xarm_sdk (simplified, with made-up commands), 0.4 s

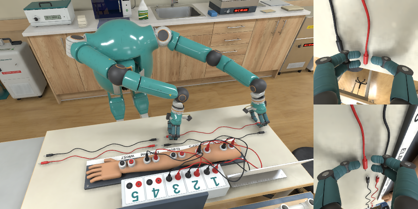R 518 127 9, 19 -26 -95, 97 -12 23, 22, tips 0 -20 129, 12 19 131, -12 19 130. L 587 612 8, 24 19 -95, -97 13 -22, 21, tips 0 19 130, 12 -18 130, -12 -18 130. Base. Camera 1084 -122 780, -71 22 -67, 31 95 -1
right.set_servo_cartesian([517.9, 126.6, 8.7, 166.3, 13.2, 79.6])
right.set_gripper_position(147)
right.move_thumb(0.0, -20.2, 129.2)
right.move_index(11.5, 18.7, 130.5)
right.move_middle(-11.5, 18.8, 130.4)
left.set_servo_cartesian([586.9, 611.9, 8.4, -167.2, 12.5, -94.8])
left.set_gripper_position(139)
left.move_thumb(0.0, 19.4, 129.7)
left.move_index(11.5, -18.4, 130.3)
left.move_middle(-11.5, -18.1, 130.4)
base.move(0.0, 0.0, 0.0)

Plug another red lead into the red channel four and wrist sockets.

right.set_servo_cartesian([518.0, 126.6, 5.2, 166.3, 13.1, 79.6])
right.set_gripper_position(148)
right.move_index(11.5, 18.6, 130.6)
right.move_middle(-11.5, 19.0, 130.0)
left.set_servo_cartesian([586.6, 611.7, 4.4, -167.2, 12.5, -94.8])
left.set_gripper_position(141)
left.move_index(11.5, -18.5, 130.2)
left.move_middle(-11.5, -18.2, 130.3)
base.move(0.1, 0.2, 0.0)
